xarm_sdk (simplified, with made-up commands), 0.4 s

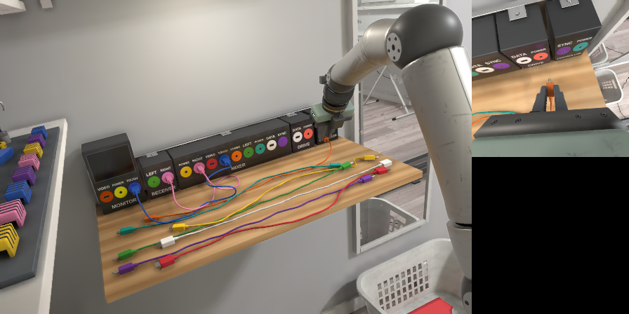R 586 -356 71, 44 -23 -87, -47 -88 0, 14. Base. Camera -17 473 482, 72 -57 -40, -66 -73 -15
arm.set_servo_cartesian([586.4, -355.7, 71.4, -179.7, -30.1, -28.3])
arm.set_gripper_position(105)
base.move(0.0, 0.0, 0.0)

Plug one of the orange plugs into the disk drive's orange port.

arm.set_servo_cartesian([601.8, -356.4, 65.5, -179.8, -30.0, -19.6])
arm.set_gripper_position(0)
